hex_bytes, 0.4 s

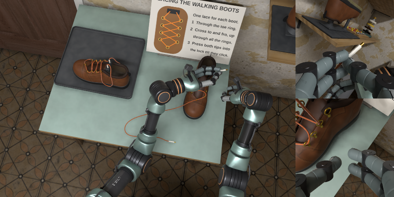R 359 1234 511, -22 84 49, 87 -5 48, 8, tips 0 -13 145, 12 12 147, -12 12 147. L 275 1063 522, 93 3 36, 34 -40 -85, 0, tips 0 5 146, 12 -3 148, -12 -1 146. Base. Camera 2144, 1 93 36, 100 -1 0

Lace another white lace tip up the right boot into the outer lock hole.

800800800800800800EF5800800800800800800800800800B81A017BD7B8961758FFF800800800800800800800800800800800800
